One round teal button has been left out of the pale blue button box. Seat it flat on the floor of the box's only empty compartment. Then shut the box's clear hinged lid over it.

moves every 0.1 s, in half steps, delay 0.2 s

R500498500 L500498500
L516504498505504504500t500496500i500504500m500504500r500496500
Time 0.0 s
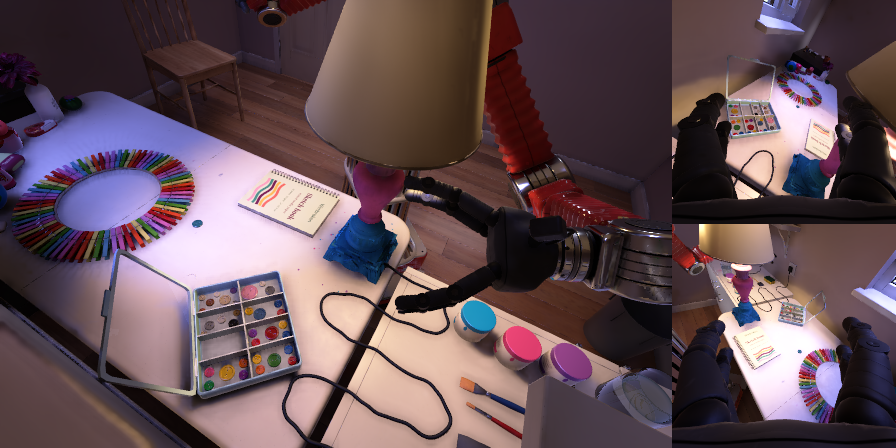C547 R437550450535536413412479456126t518426647i518574647m482574647r482426647e451579555 L527577310405524521510461592126t518574647i518426647m482426647r482574647e606597368

L539514497515512511500t500493500i500508500m500508500r500492500
R503496500 L573522507530516518500t500490500i500510500m500510500r500490500
L601526524542518522500t500490500i500510500m500510500r500490500
L611518546553510516500t500491500i500510500m500510500r500490500e551496552
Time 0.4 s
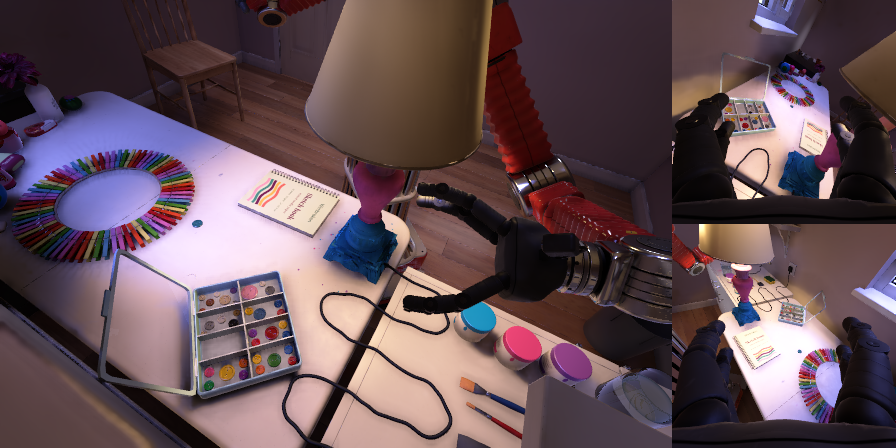C547 R437550450535536414412479456126t518426647i518574647m482574647r482426647e451579555 L535579310406514530520452586117t518567647i518434647m482434647r482566647e606598369

L607504564559500507500t500493500i500511500m500511500r500489500e574492580
L598496580563492499500t500495500i500511500m500511500r500489500e574498607
L583492593570488492500t500495500i500511500m500511500r500489500e570496629
L567490602577488487500t500494500i500511500m500511500r500489500e567482643
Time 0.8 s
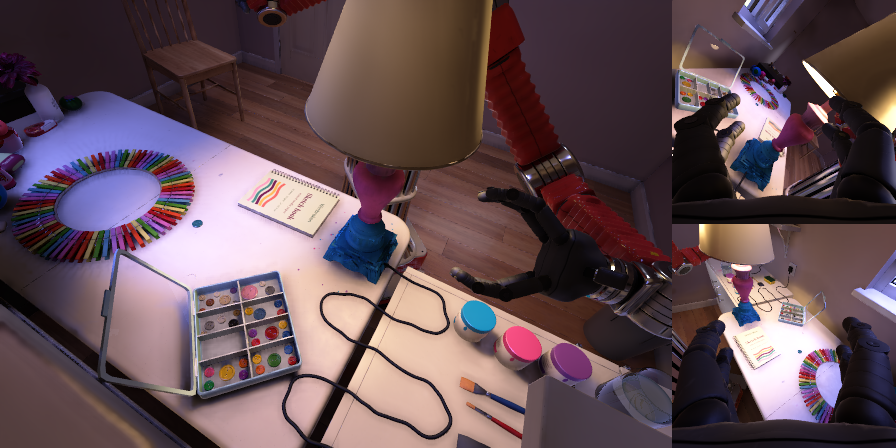C547 R437550450535536414413479456126t518426647i518574647m482574647r482426647e451579555 L558581323405494532525423559094t518556647i518447647m482447647r482553647e619598385

L551490606580490488500t500493500i500511500m500511500r500489500e549480642
L536496607581494489500t500492500i500512500m500512500r500488500e535476639
L521502603581498494500t500491500i500512500m500512500r500488500
L511508598582500498500t500491500i500512500m500512500r500488500e509472623
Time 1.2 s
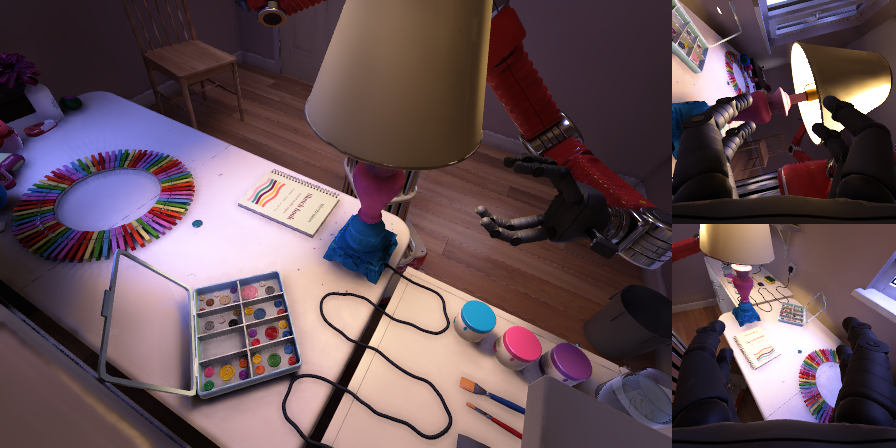C547 R437550451535536414413479456126t518426647i518574647m482574647r482426647e451579555 L570580348402487517513401500070t518547647i518462647m482462647r482538647e630593416

L501514598581502504500t500491500i500511500m500511500r500489500e481494619
L486520594579508508500t500491500i500505500m500505500r500495500e469500608
L470526590579514510500t500490500i500504500m500504500r500496500e473488593
L458532586577520512500t500490500
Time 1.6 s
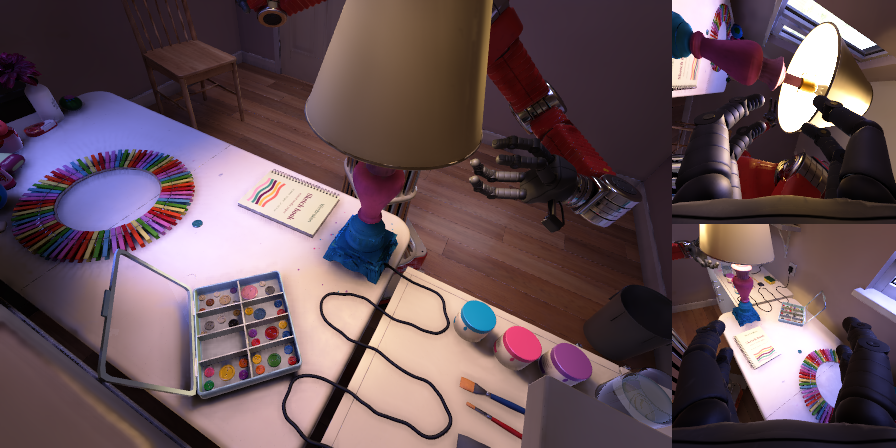C547 R437550451535536413413479456126t518426647i518574647m482574647r482426647e451579555 L569582366403478510514415450049t518537647i518472647m482472647r482528647e628590442

L447536581571526511500t500497499i500507498m500507498r500493498e500468549
L438538578570532512500t500499500i500501500m500501500r500499500e513466525
L433536572569536510500t500497500e513478505
L429534570569538510500t500491498i500508498m500508498r500492498e511490495
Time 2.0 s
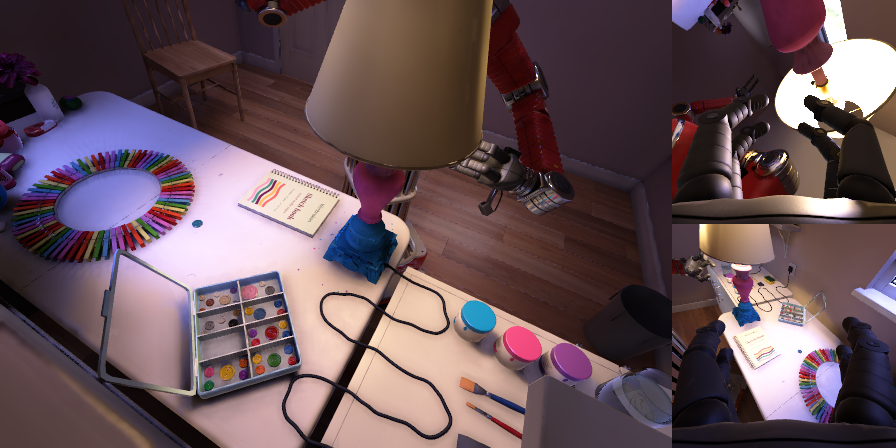C547 R437550450535536413412479456126t518426647i518574647m482574647r482426647e451579555 L558589383407464510508455411038t518530646i518476646m482476646r482524646e627584454

L424530566570538509500t500499500i500499500m500499500r500501500e514492482
L421528558571534506500t500499500e511498480
L419526545573528500500t500502501
L414526531575524496500
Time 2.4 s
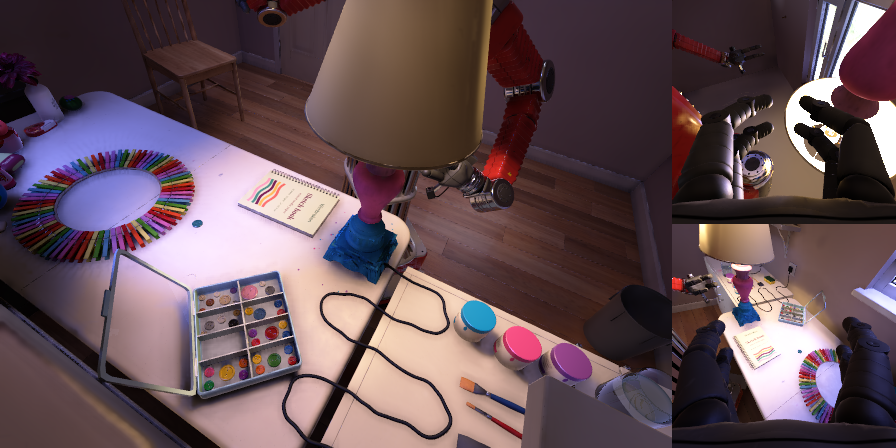C547 R437550450535536413413479456126t518426647i518574647m482574647r482426647e451579555 L543596397414451511484505401033t518526646i518477646m482477646r482523646e629583452

L411524519577520492500
L408524509580516488500i500499500m500499500r500501500
L407526497580512485500
L406528488580510482500
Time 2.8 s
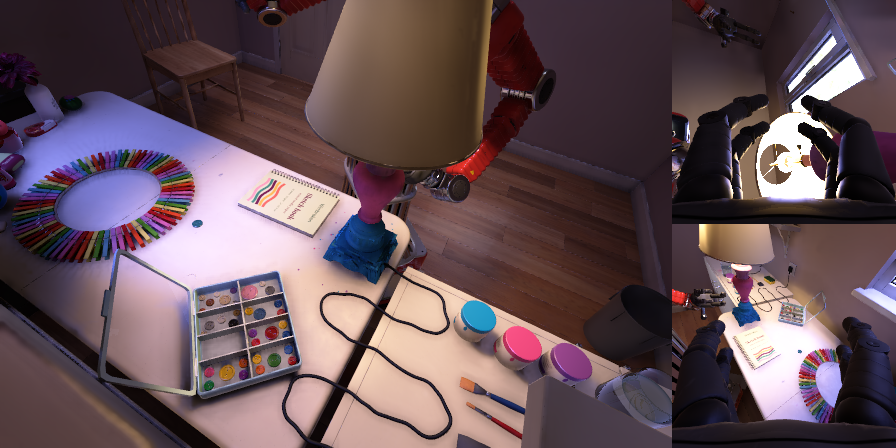C547 R437550450535536413412479456126t518426647i518574647m482574647r482426647e452579555 L524601402412452496472558423035t518526647i518475646m482475646r482525646e627586451

L406530481580508482500
L405530477580508482500
L401528475579508483500
L395526474579508483500
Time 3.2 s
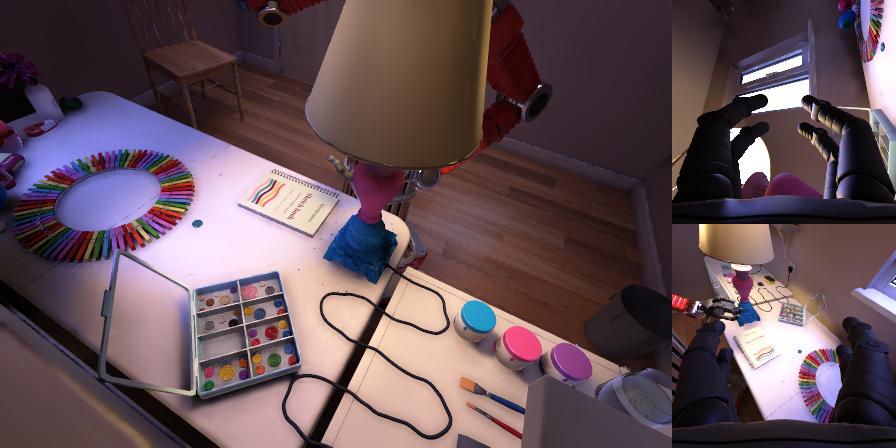C547 R437550451535536413412479456126t518426647i518574647m482574647r482426647e452579555 L504608398407470478476593472036t518526647i518474646m482474646r482526646e625592446

L388526474579506483500
L380526470579504483500
L375526466578500479500
L377528462575494474500e377586455
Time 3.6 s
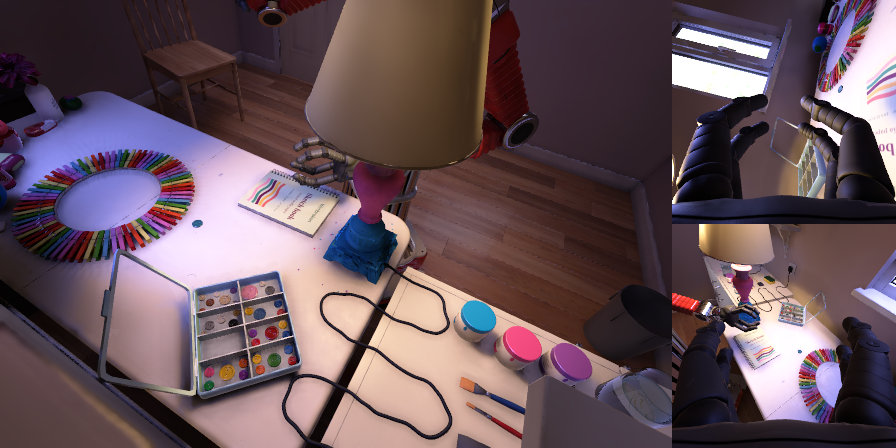C547 R437550450535536413412479456126t518426647i518574647m482574647r482426647e452579555 L477615392404498472488593536036t518526647i518474646m482474646r482526646e614607433

L385528462570490470500
L393526463567488467500
L406522468562488463500
L416520471560488460500
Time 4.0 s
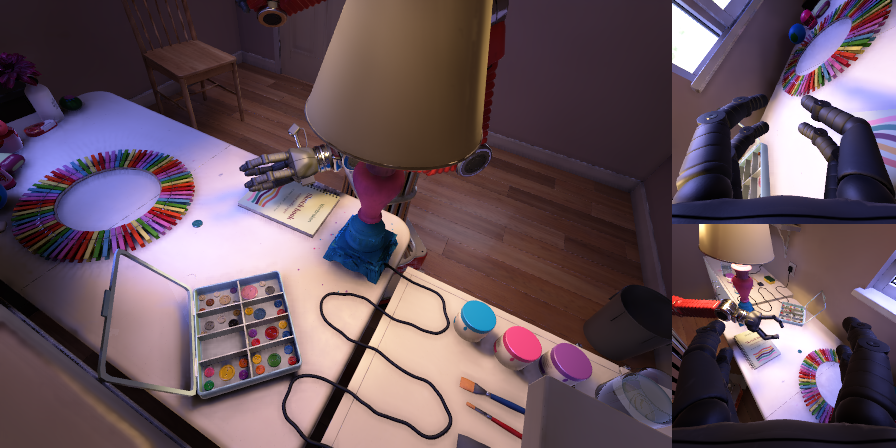C547 R437550450535536413412479456126t518426647i518574647m482574647r482426647e451579555 L455622385408528472499569573036t518526647i518474646m482474646r482526646e586623426

L421516472561484459500
L423512474564478459500e317492480
L429510479558470464500e339476477
L433506481551462469500e364468474
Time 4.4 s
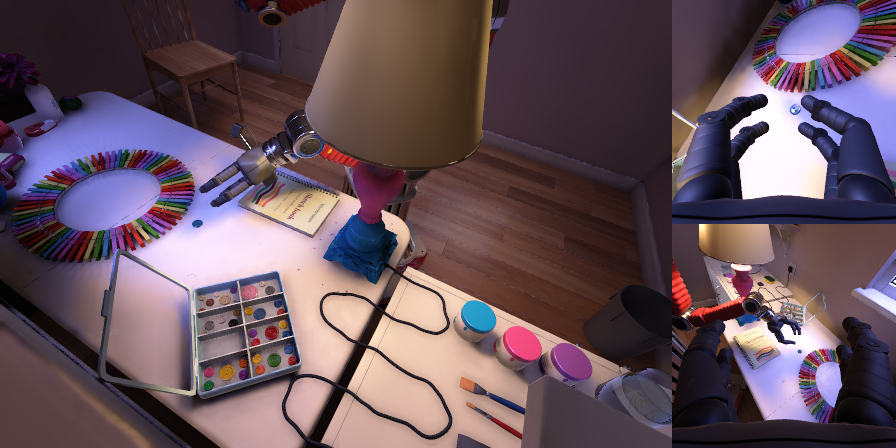C547 R437550450535536413412479456126t518426647i518574647m482574647r482426647e451579555 L438627379424562484503529596036t518526647i518474646m482474646r482526646e548626423

L447506488537462476500e405472474
L461506491523468484500e438478485
L481504494511480492500
L494498499
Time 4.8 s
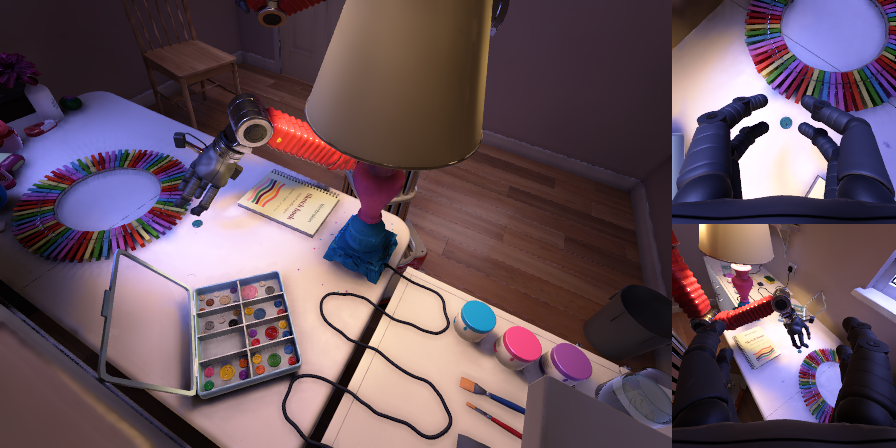C547 R437550450535536413412479456126t518426647i518574647m482574647r482426647e451579555 L426629376440579487480501598036t518526647i518474646m482474646r482526646e526620418

hold
hold
hold
hold
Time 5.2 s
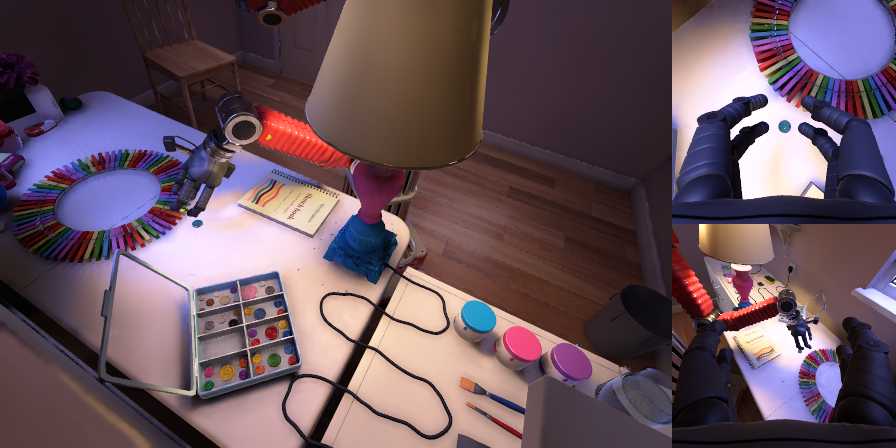C547 R437550450535536413412479456126t518426647i518574647m482574647r482426647e451579555 L425629376442580486477500597036t518526647i518474646m482474646r482526646e524619419

hold
L504494502
hold
hold
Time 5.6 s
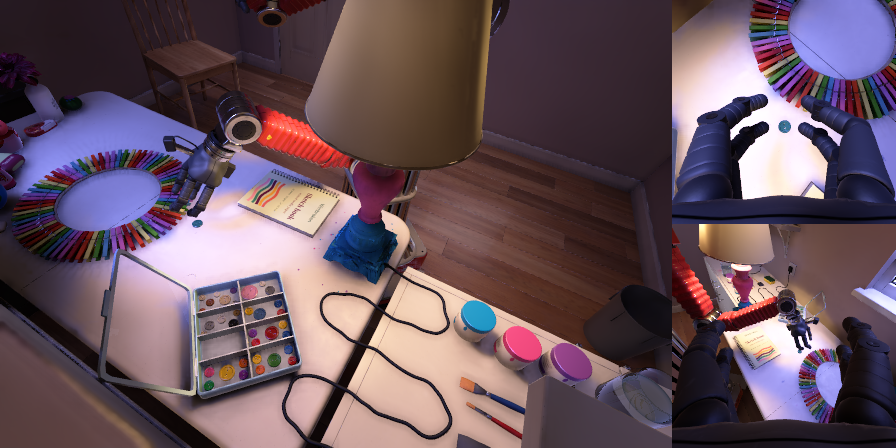C547 R437550450535536413412479456126t518426647i518574647m482574647r482426647e451579555 L426629376442580486477500597036t518526647i518474646m482474646r482526646e524619419

hold
L500522500502500496500t500497500i500503500m500503500r500497500
L498548501501500492500t500497499i500504499m500504499r500496499
L497558502501500492500t500487496i500519494m500519494r500481494
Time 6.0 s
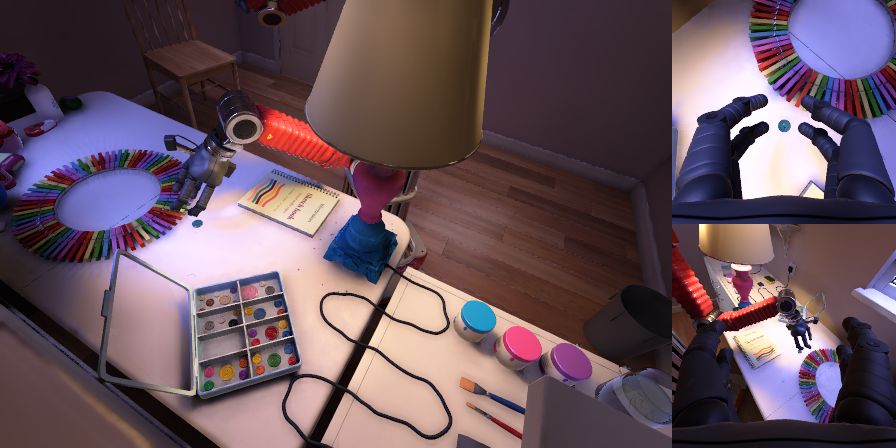C547 R437550450535536413412479456126t518426647i518574647m482574647r482426647e451579555 L426631376442581487477500597035t518525647i518474646m482474646r482526646e525619419

L500548503501500492500t500498500i500501500m500501500r500498500
L501538502t500496499i500506499m500506499r500494499
L500524500t500504502i500493503m500493503r500507503
L502512499
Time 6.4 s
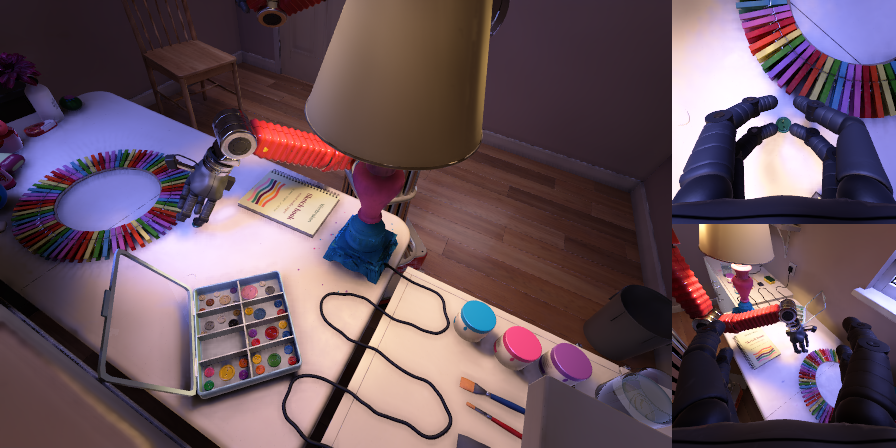C547 R437550450535536413412479456126t518426647i518574647m482574647r482426647e451579555 L425642377447584487477500597021t518519645i518482645m482482645r482517645e525620419

L503502500
hold
hold
hold
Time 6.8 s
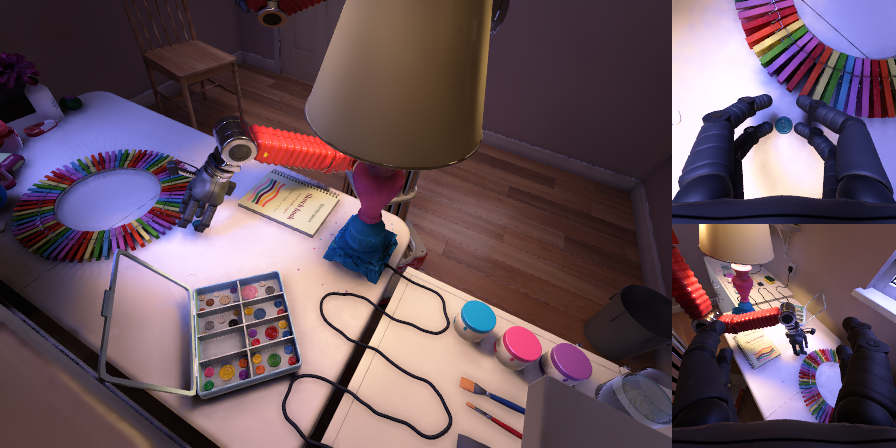C547 R437550450535536413412479456126t518426647i518574647m482574647r482426647e451579555 L425644377447584487477500597026t518521646i518479646m482479646r482521646e526620419

L500502500
L500504500
hold
L502504499
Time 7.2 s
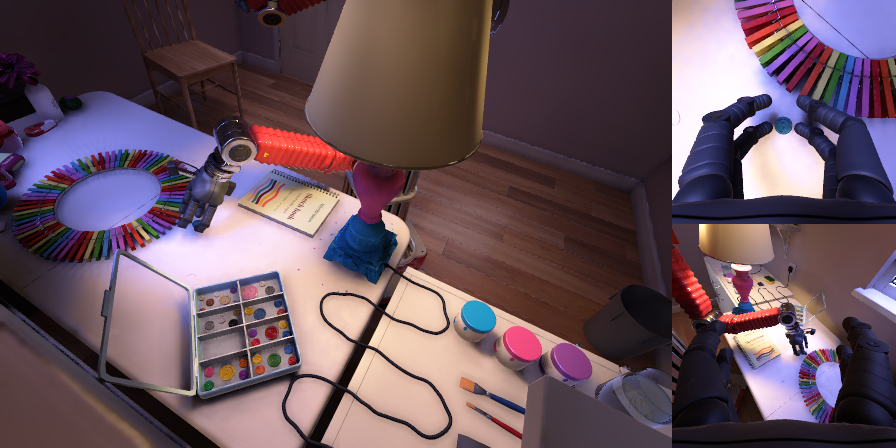C547 R437550451535536413412479456126t518426647i518574647m482574647r482426647e451579555 L425644377447584487477500597026t518521646i518479646m482479646r482521646e526620419

hold
hold
L500504500t500497500i500503500m500503500r500497500
L497504500t500496500i500505500m500504500r500496500
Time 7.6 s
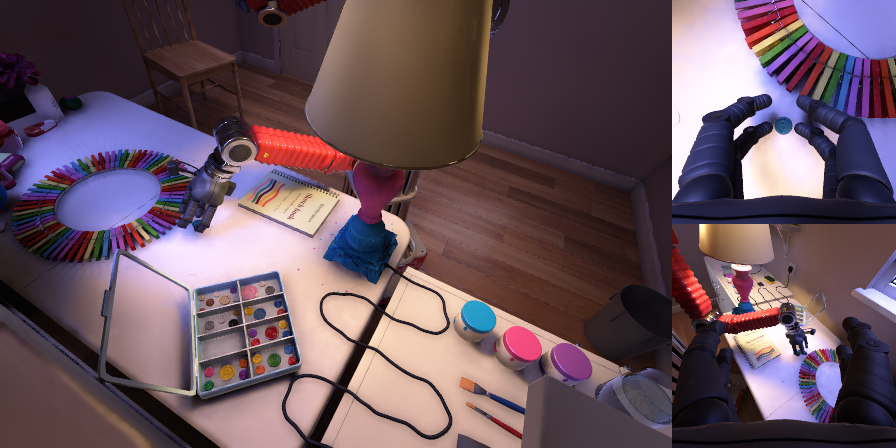C547 R437550451535536413412479456126t518426647i518574647m482574647r482426647e451579555 L425644377447584487477500597026t518521646i518479646m482479646r482521646e526620419

Lt500496500
R500498500 Lt500496500i500505500m500504500r500496500
Lt500496500i500505500m500504500
Lt500496500i500505500r500496500
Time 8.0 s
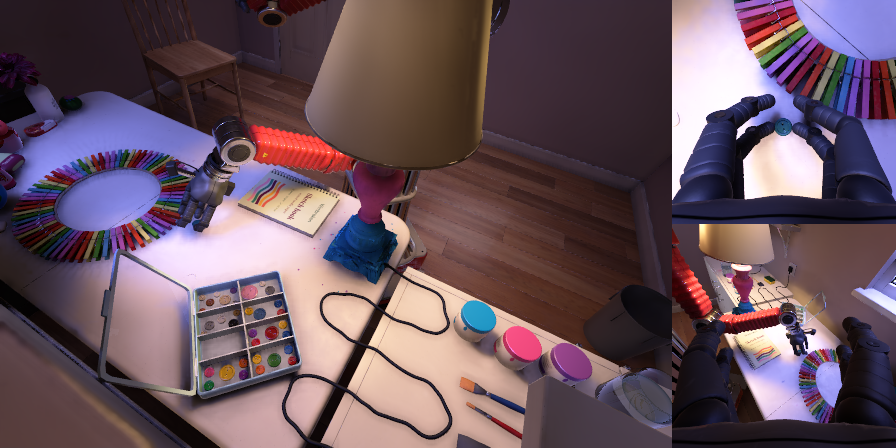C547 R437550451535536413412479456126t518426647i518574647m482574647r482426647e451579555 L425644377447584487477500597016t518516646i518484647m482482646r482518646e526620419

Lt500496500i500505500m500504500
Lt500496500i500505500r500496500
Lt500496500i500505500m500499500r500501500
Lt500496500i500505500
